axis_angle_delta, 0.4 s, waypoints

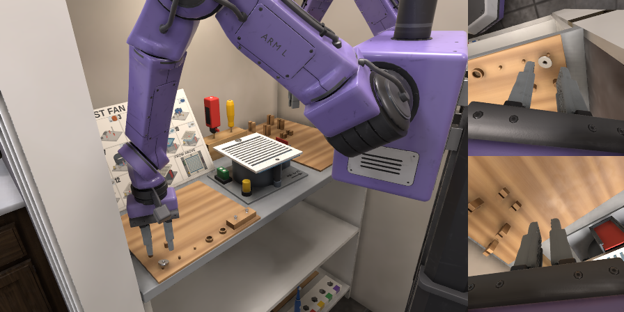R 431 -361 174, 1 -1 -100, -73 69 -1, 16. L 420 366 66, -1 2 -100, 65 76 1, 33. Base. Camera -16 702 522, 51 -74 -44, -84 -55 -5

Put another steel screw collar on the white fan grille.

right position: 0.0 0.0 0.0
left position: 0.2 -0.9 -1.7; rotation: 0.45 0.34 -0.83 27.1
base: 0.0 0.0 0.0
